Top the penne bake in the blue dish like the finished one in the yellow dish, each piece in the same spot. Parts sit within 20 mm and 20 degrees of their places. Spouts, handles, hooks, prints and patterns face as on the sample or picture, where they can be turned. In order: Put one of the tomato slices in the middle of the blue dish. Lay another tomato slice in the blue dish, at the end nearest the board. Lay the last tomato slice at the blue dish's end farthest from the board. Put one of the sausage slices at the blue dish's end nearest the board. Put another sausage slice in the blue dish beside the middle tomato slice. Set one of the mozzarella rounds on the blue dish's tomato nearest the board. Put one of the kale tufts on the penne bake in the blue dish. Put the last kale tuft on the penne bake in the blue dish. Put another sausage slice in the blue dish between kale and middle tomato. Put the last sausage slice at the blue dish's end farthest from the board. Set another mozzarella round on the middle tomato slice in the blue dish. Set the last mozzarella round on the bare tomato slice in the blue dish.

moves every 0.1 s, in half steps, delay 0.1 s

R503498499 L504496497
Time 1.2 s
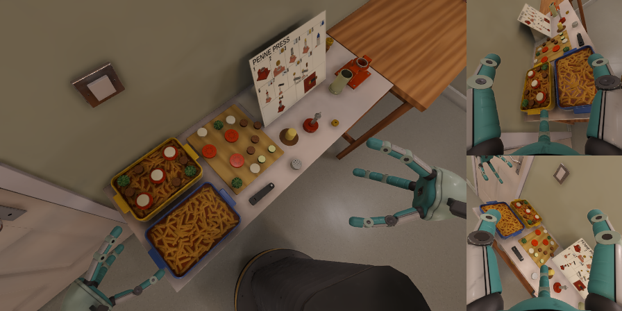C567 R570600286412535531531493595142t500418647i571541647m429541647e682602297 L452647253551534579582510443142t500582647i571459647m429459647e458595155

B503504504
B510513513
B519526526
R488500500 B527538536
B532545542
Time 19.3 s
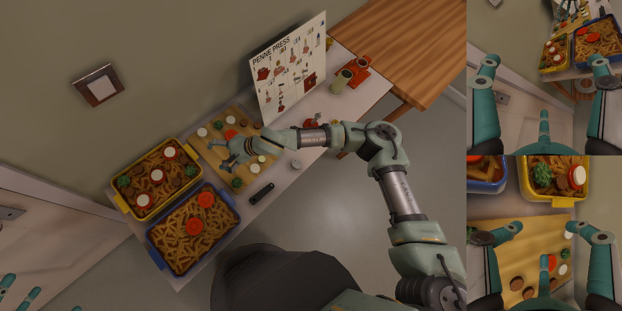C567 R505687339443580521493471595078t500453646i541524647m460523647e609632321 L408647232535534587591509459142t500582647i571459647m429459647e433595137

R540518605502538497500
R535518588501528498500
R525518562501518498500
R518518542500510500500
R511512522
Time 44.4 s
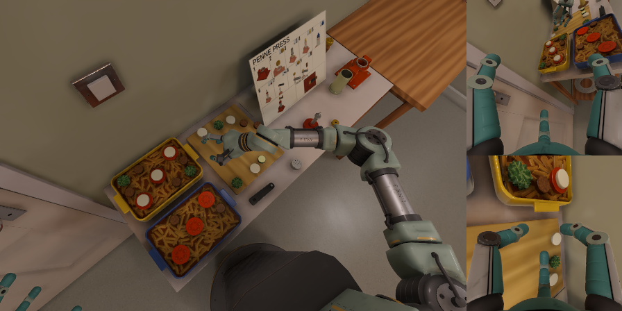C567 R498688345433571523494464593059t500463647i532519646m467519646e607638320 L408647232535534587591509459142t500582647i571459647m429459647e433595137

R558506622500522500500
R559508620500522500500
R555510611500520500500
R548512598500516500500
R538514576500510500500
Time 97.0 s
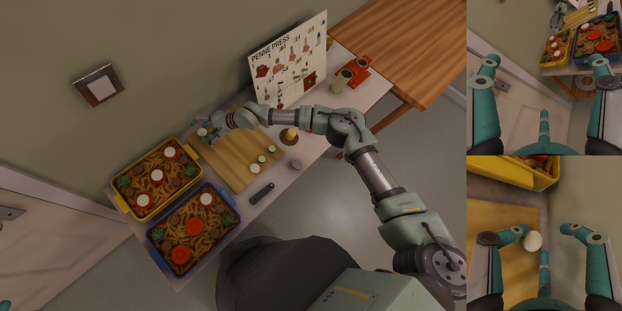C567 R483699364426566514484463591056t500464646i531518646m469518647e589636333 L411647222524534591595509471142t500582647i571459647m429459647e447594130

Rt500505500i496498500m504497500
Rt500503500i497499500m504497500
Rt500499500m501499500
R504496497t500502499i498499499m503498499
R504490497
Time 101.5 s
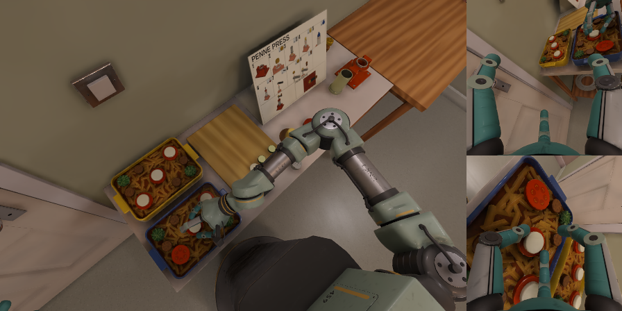C567 R482689271434568469432463564054t500465647i530517647m469518647e577632330 L411647222524534591595509471142t500582647i571459647m429459647e447594130

R503490499
R503476499i501500500
R514462512501502498500
R534456533502502497500
R559464558504502493500t500498500i502501500m498501500
R580482579503504490500
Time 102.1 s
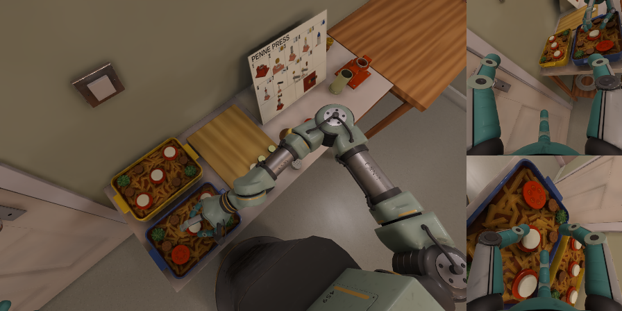C567 R486683276435570470432464564056t500464647i531518647m469518647e582625333 L411647222524534591595509471142t500582647i571459647m429459647e447594130

R592498590504504489500t500498500
R596510595505506487500
R595516597506506485500
R595516597507506483500e586456507
R595518597507506483500
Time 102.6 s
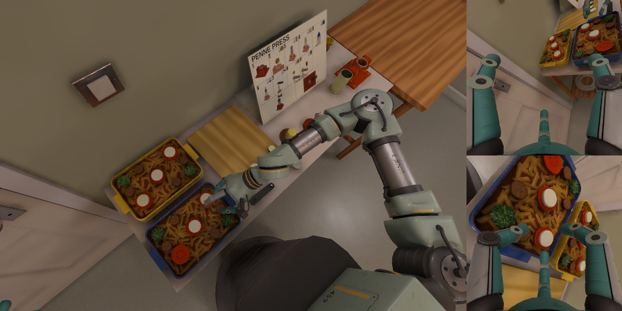C567 R505684295440576475432468565059t500462647i532519647m467519647e603616337 L411647222524534591595510471142t500582647i571459647m429459647e447594130

R595516597507506483500
R596520595507506483500
R595520597507506483500
R590522589505504487500
R578522578504504489500
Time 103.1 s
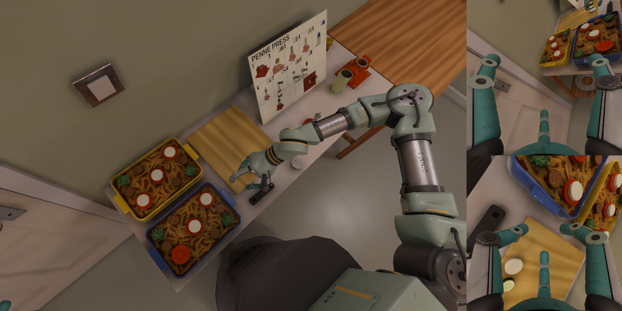C567 R527689318449584482431473567059t500462647i532519647m467519647e621611336 L411647222524534591595510471142t500582647i571459647m429459647e447594130

R561522559
R541522541503502495500
R525518525
R513510510
R507502504
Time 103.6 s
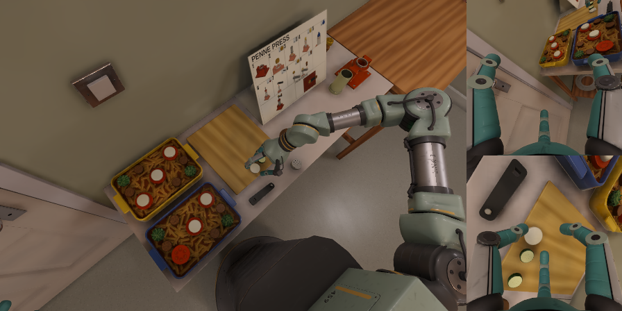C567 R536694327452586483431475568059t500462647i532519647m467519647e628613334 L411647222524534591595509471142t500582647i571459647m429459647e447594130

hold
hold
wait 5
R492514498
R484530496
R482538495
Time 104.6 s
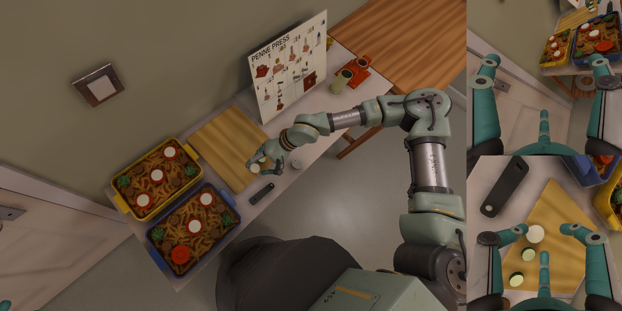C567 R535695327453586484431475568059t500462647i532519647m467519647e626614335 L411647222524534591595510471142t500582647i571459647m429459647e447594130

R490530494t500505500i496498500m504497500
R497518498i495497500m505497500
R501510498t500505500
Rt500505500i495497500m505497500
R503502499t500505500i495497500m505497500
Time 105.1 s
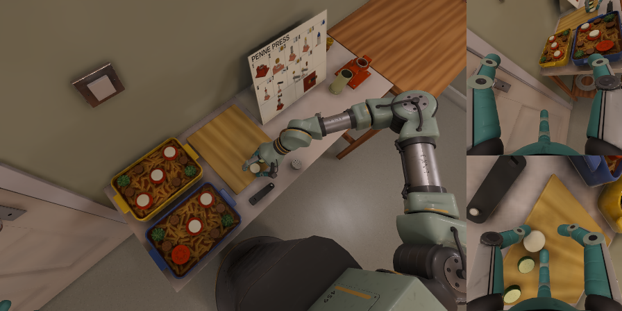C567 R533701326453586484431475568049t500468647i528516647m472516647e624617335 L411647222524534591595510471142t500582647i571459647m429459647e447594130

Rt500501499i498499499m502499499
R502500501t500501500i497499499m503498499
R503492499t500503500i497498499m504497499
R503482499t500503500m503497499
R503462499e503476499 Le499504502
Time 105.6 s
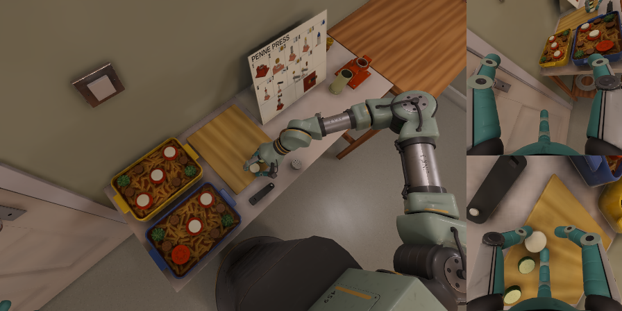C567 R533701326453587484431475568041t500470647i523513646m475516647e624617335 L411647222524534591595509471142t500582647i571459647m429459647e447594130

R503448499
R503456499
R503474499
hold
R503496499
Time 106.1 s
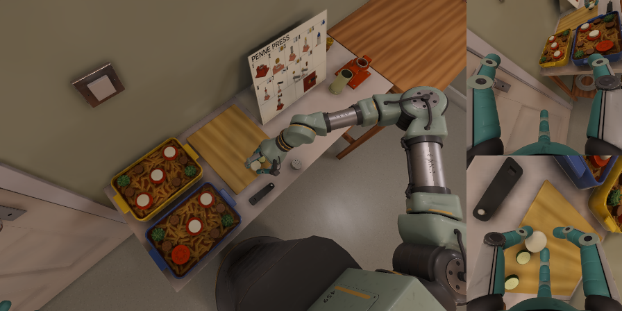C567 R533693326453587484431475568040t500470647i522512646m475516647e625612335 L411647222524534591595509471142t500582647i571459647m429459647e447594130

hold
R502496497
R492486486
R478476469500498500500
R456470443m501496499
R439472420500496500500
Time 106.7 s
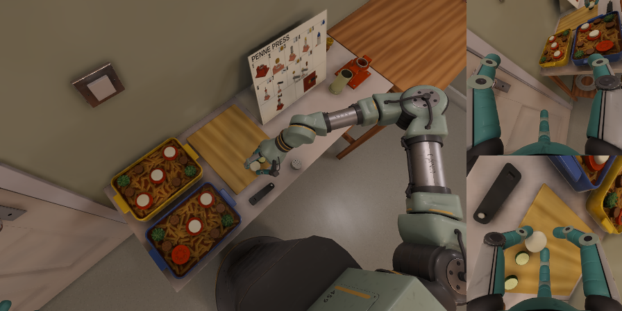C567 R531691323453586484431475567040t500470647i522512646m475516647e622610335 L411647222524534591595510471142t500582647i571459647m429459647e447594130

R427478402
R421482396499496502500
R420484393499496502500e386494498
R422486394499496502500e385494493
R422486394499496502500
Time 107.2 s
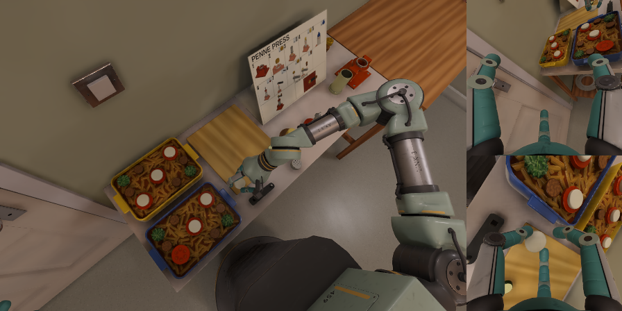C567 R514687303453586482429475565041t500470647i522512646m474515647e600608336 L411647222524534591595509471142t500582647i571459647m429459647e447594130

R420486393499494502500
R420486393
R420486393499494502500
R420486393
R420486393499496502500
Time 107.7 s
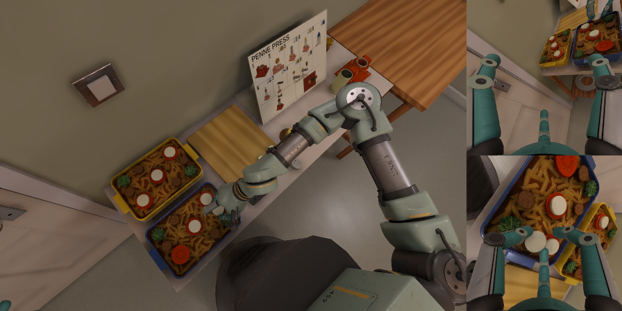C567 R496684280453586480426475563041t500470647i522512646m474515647e574609330 L411647222524534591595509471142t500582647i571459647m429459647e447594130

R420488393499496502500
R421490396501496503500
R428496403
R436502414500496500500
R452514434
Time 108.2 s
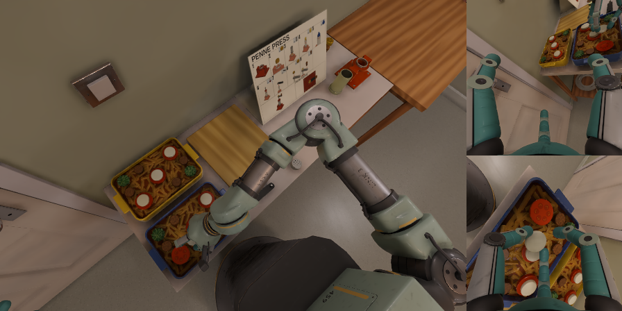C567 R477683256454586479425474561041t500470647i522512646m474515647e550611317 L411647222524534591595509471142t500582647i571459647m429459647e447594130

R468522455499498502500m503498499
R486528476
R496528491
R501522498
R503514499
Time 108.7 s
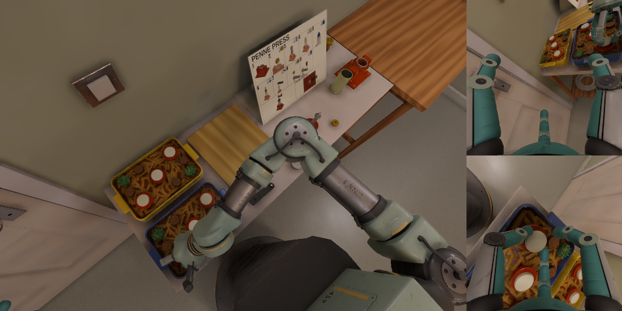C567 R472689250453586478424474560040t500470647i522512646m474515647e545616312 L411647222524534591595509471142t500582647i571459647m429459647e447594130

Rt500501500m501499500
R503498499t500499500i501500500m499500500
Rt500498500i502501500m498501500
Rt500496500i504502500m497502500
Rt500495500i504503500m496502500
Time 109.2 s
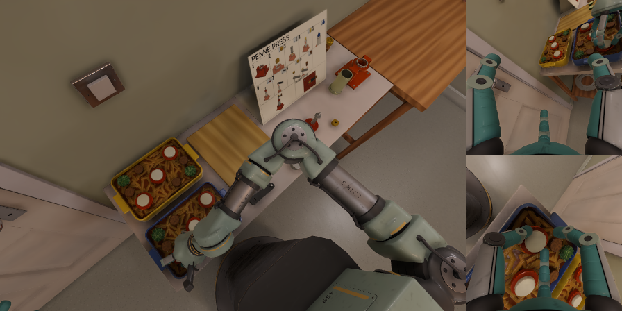C567 R472690250453586478424474560043t500469647i523513646m473516647e545616312 L411647222524534591595509471142t500582647i571459647m429459647e447594130

Ri506504501
Ri505503501
R503496499
R503484499i502502500
R505468498
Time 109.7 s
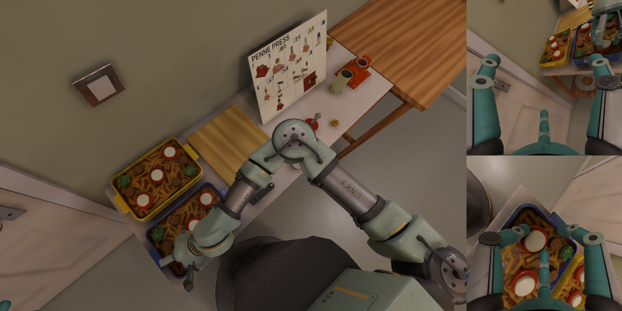C567 R472689250453586478424474560054t500464647i529517647m470518647e545616312 L411647222524534591595509471142t500582647i571459647m429459647e447594130

R516444500i501501500
R534424501t500497500i504502500m497501500
R558414498t500488500i511506500m489506500
R580414497
R584424497
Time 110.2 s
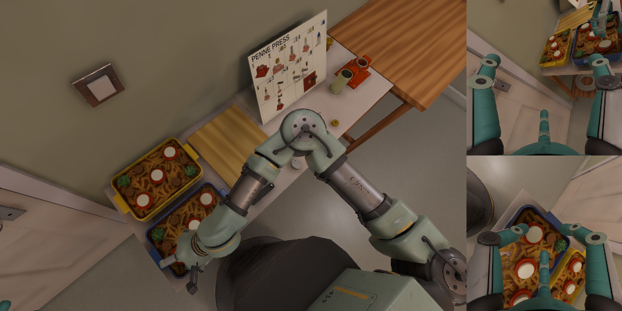C567 R480675250453585478424474560072t500455647i538522647m462522647e550604315 L411647222524534591595509471142t500582647i571459647m429459647e447594130

R576438499
R558454498
R542468498
R524480498
hold
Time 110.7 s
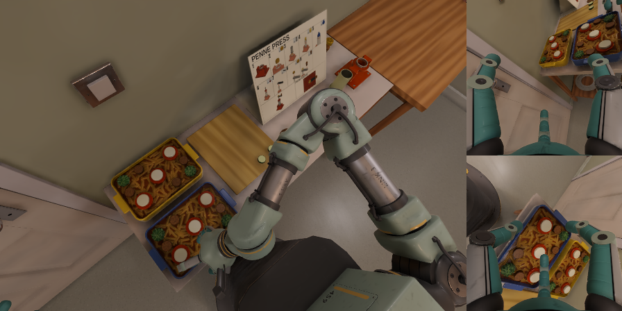C567 R492665249453585478424474560079t500452647i541524647m459524647e557597319 L411647222524534591595509471142t500582647i571459647m429459647e447594130

hold
hold
hold
hold
hold
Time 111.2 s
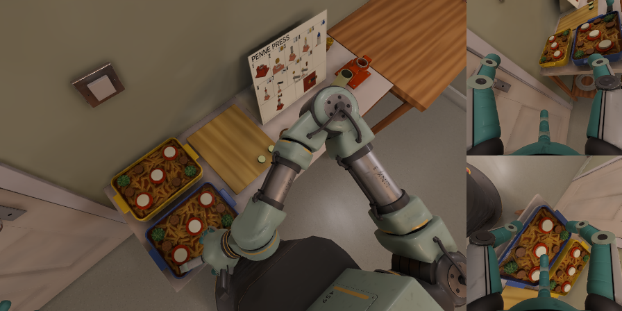C567 R492665249453586478424474560079t500452647i541524647m459524647e557596319 L411647222524534591595509471142t500582647i571459647m429459647e447594130

hold
hold
hold
hold
hold
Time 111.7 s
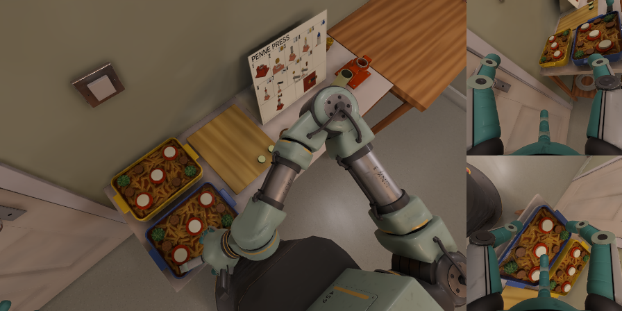C567 R492665249453586478424474560079t500452647i541524647m459524647e557596319 L411647222524534591595509471142t500582647i571459647m429459647e447594130

done
